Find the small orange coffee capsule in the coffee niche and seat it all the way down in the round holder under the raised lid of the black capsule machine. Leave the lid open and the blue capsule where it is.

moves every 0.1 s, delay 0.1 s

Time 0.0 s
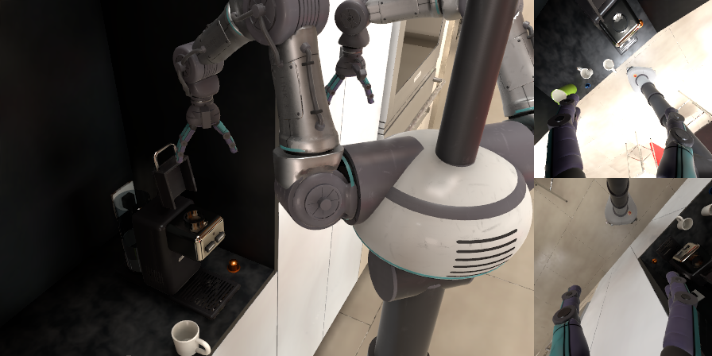C534 R538607474500600500403500475083t500450596i508549597m492549597e585553448 L471616443500600500597500525083t500550596i508451597m492451597e504543410

hold
R500501500 L500501500
R500506500e500506500 L500506500e500506500
R500512500e500513500 L500512500e500513500
R500517499e500518500 L500517500e501518499
R500521499e500520500 L500521500e500520500
R501526500e500522501 L500526499e498522502
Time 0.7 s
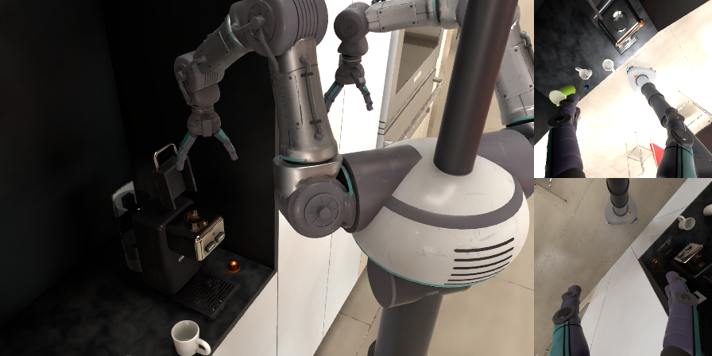C534 R538612474500600500403500475083t500450596i508549597m492549597e585558448 L471621443500600500597500525083t500550596i508451597m492451597e504548410

R501526500e500522501 L500525499e499522502
R500522500e500521500 L501522500e500521500
R500520500e500521500 L501520500e500521500
R500520500e500521500 L500520500e500521500
R500519499e500520500 L500519500e500521499
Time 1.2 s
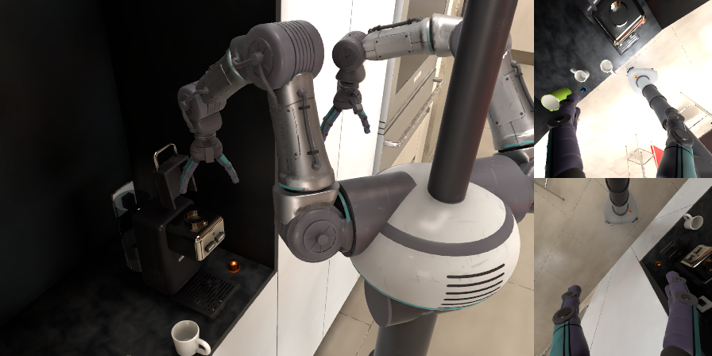C534 R538625474500600500403500475083t500450596i508549597m492549597e585570448 L471634443500600500597500525083t500550596i508451597m492451597e504559411

R500519500e500520500 L500520499e500520499
R500520500e500520500 L500520499e500520500
R500519500e500520500 L500519500e501520500
R500520499e500520500 L500520500e500521500
R500520499e500520500 L500520500e500521500
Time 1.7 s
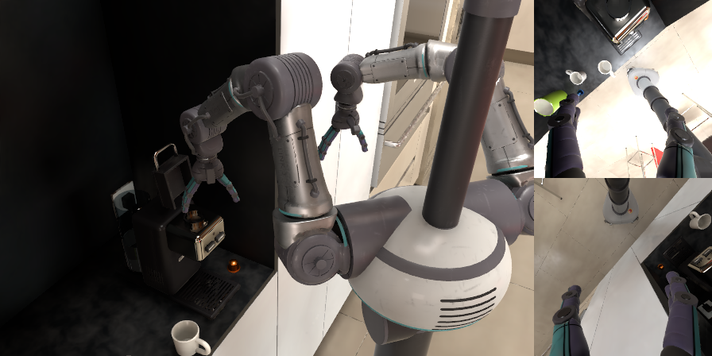C534 R538636474500600500403500475083t500450596i508549597m492549597e585581448 L471645443500600500597500525083t500550596i508451597m492451597e504571411

R500520500e500520500 L501520500e500520500
R501519500e500520500 L501520500e500520500
R501519500e500520500 L500519499e500520499
R500519500e500520500 L500519499e501520499
R500517500e500520499 L500517500e501520499
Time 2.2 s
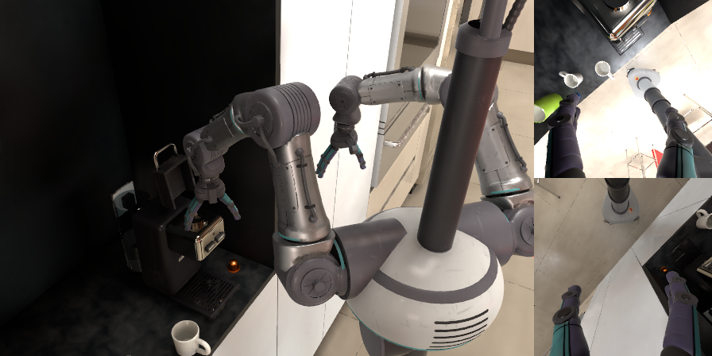C534 R538647474500600500403500475083t500450596i508549597m492549597e585592448 L471656443500600500597500525083t500550596i508451597m492451597e504582411

R500512499e501517499 L500512500e502517498
Re501509499 L500505500e502509498
R500501500
hold
hold
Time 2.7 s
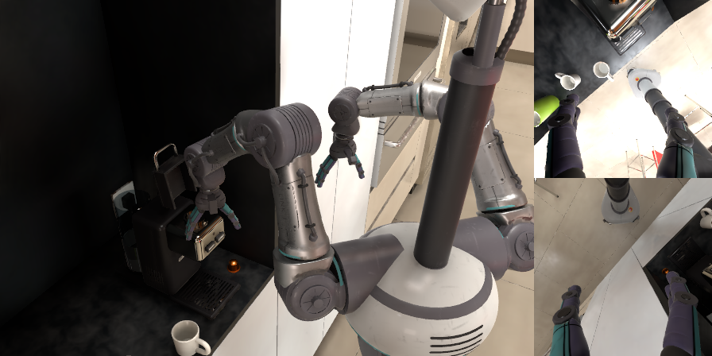C534 R538652474500600500403500475083t500450596i508549597m492549597e585599447 L471661443500600500597500525083t500550596i508451597m492451597e504588410

hold
L507509505502498501500t500499500i500501500m500501500
L514518511504496502500t500496500i500504500m500504500
L521527518506494504500t500492500i500508500m500508500
L525534522508492505500t500490500i500510500m500510500
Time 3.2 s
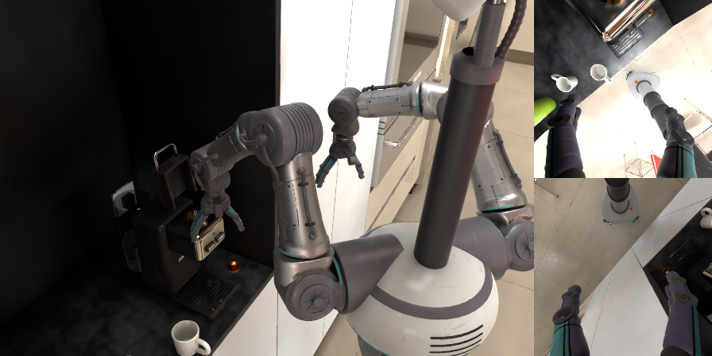C534 R538652474500600500403500475083t500450596i508549597m492549597e585599448 L474665446498600503596501528083t500549596i508452597m492452597e505589412

L526537524508492505500t500489500i500510500m500510500
L525537525508492504500t500491500i500511500m500511500
L523537526509492504500t500493500i500504500m500504500
L521538526509491505500t500495500i500504500m500504500
L518539527508491505500t500500501i500502500m500502500
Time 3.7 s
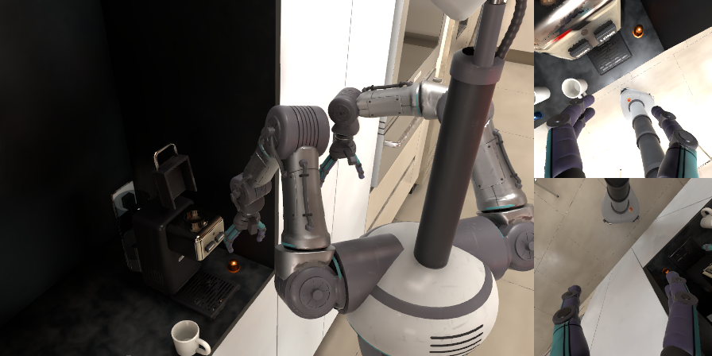C534 R538652474500600500403500475083t500450596i508549597m492549597e585599448 L487684459488598517590503542057t500534596i508467597m492467597e510597426

L514540528508492504500t500492500i500512499m500512499
L509541530509492504500t500503500i500502500m500502500
L503541530509492505500t500500499
L496540530509492505500t500501499
L490538529508492505500
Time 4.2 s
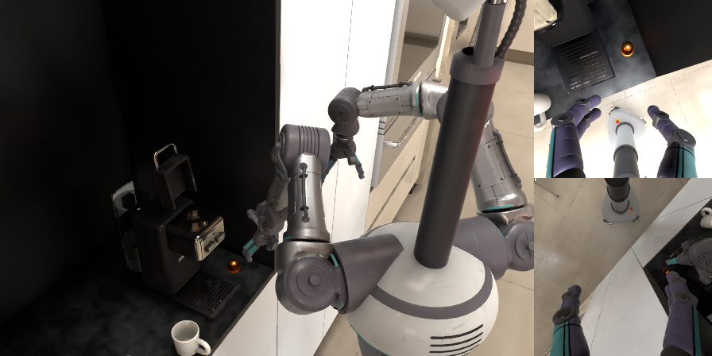C534 R538652474500600500403500475083t500450596i508549597m492549597e585599448 L493706475476593529582503557050t500533597i508471597m492471597e515616442

L483535527508492505500
L479530524508493504500
L480522518506494503500
L484515512504496502500
L491507507502498502500
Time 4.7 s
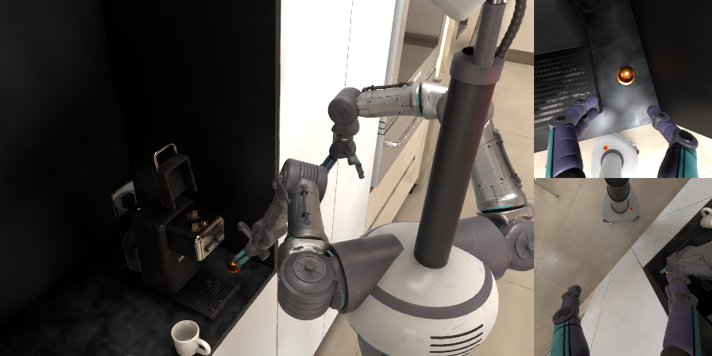C534 R538652475500600500403500475083t500450596i508549597m492549597e585599448 L484724489465586537573501568050t500531596i508470597m492470597e515639449

L497502502501499501500
hold
hold
L496505506
L492510512t500498500i500501500m500501500
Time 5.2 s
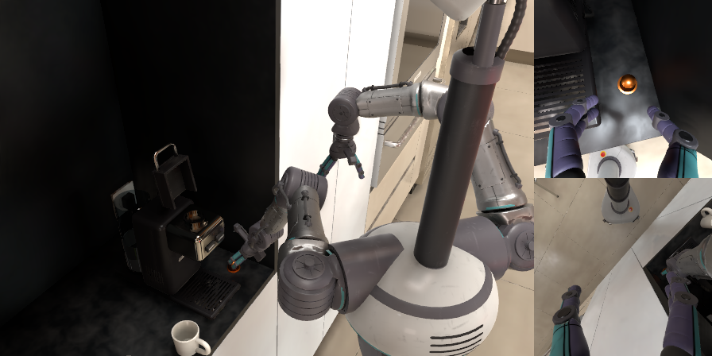C534 R538652474500600500403500475083t500450596i508549597m492549597e585599448 L482726491463585538572500570050t500531596i508470597m492470597e515645449

L491516515t500495500i500505500m500505500
L491520515t500495500
L492521512t500496500i500505500m500505500
L493519509t500495500i500505500m500505500
L495514506t500495500i500505500m500505500
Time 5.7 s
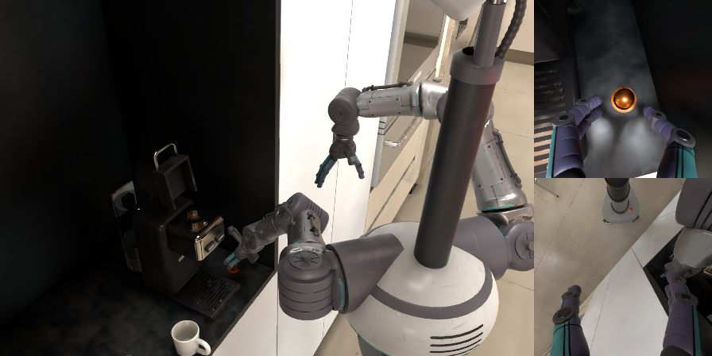C534 R538652474500600500403500475083t500450596i508549597m492549597e585599448 L477736498463585538572500570040t500526596i508475597m492475597e514664446

L498509504t500495500i500505500m500505500
Lt500495500i500505500m500505500
Lt500495500i500505500m500505500
Lt500495500i500506500m500506500
Lt500495500i500506500m500506500
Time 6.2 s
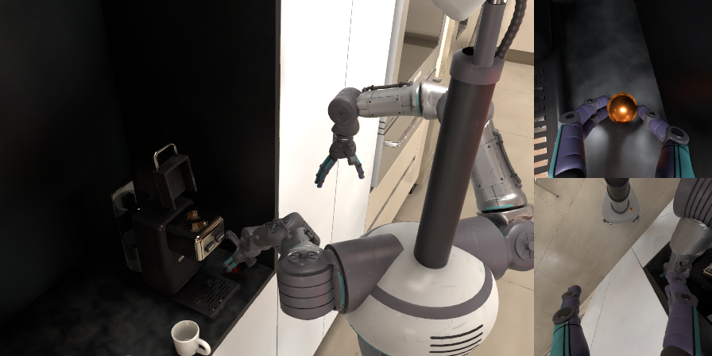C534 R538652474500600500403500475083t500450596i508549597m492549597e585599448 L476739500463585538572500570027t500519596i508481597m492481597e512669444

Lt500495500i500506500m500506500
Lt500498499i500502499m500502499
Lt500494498i500504498m500505498
Lt500489496i500507497m500508497
L500498499t500487495i500509497m500509497
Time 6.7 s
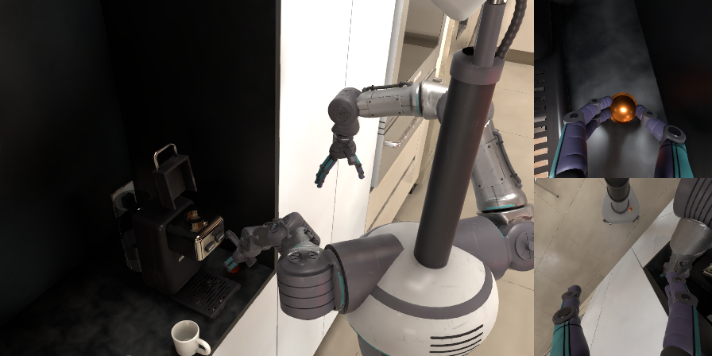C534 R538652474500600500403500475083t500450596i508549597m492549597e585599448 L476739500463585538572500570022t500517596i508484597m492484597e512668444

L501487498
L503474498m500509497
L505461497t500489496
L506451495m500510497
L506447494
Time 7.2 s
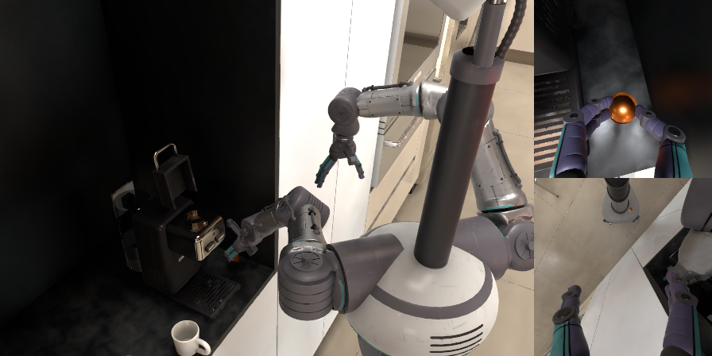C534 R538653475500600500403500475083t500450596i508549597m492549597e585599448 L477726499463585538572500570020t500516596i508485597m492484597e516655448

L505446495
L503445495e507451493
L502445495e505453489
L500446494e504457486
L498447493e504461484
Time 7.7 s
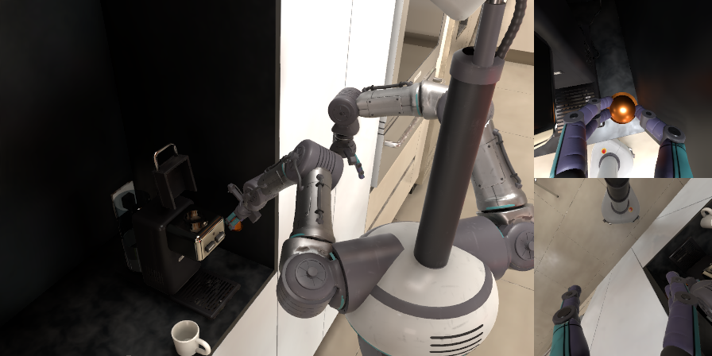C534 R538652474500600500403500475083t500450596i508549597m492549597e585599448 L479694496463585538572500569020t500516596i508485597m492484597e521622445

L495447490e500462481
L491449485e494462478
L483457477e486464475
L476468470e480468475
L472485466
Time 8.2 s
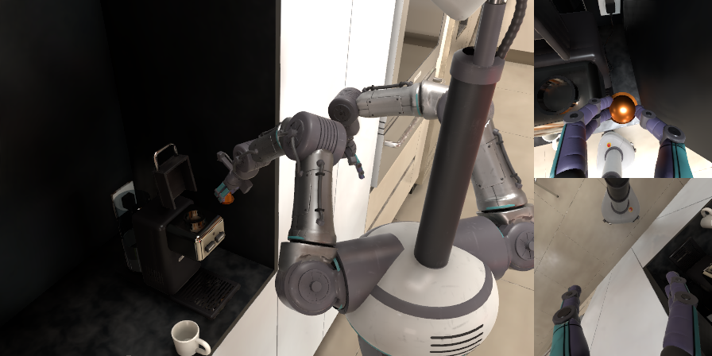C534 R538653474500600500403500475083t500450596i508549597m492549597e585599448 L473671487463585538572500570020t500516596i508485597m492484597e518605435

L472499466
L477506472
L484508480
L492505489
hold
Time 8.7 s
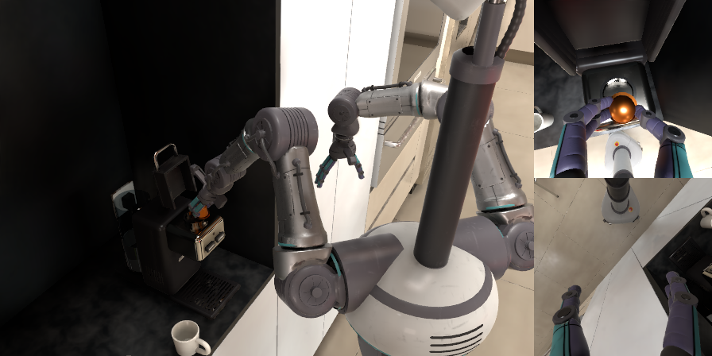C534 R538652474500600500403500475083t500450596i508549597m492549597e585598448 L461671473463585538572500570020t500516596i508485597m492484597e505597426

L500500500
hold
hold
L498500501
L496500503
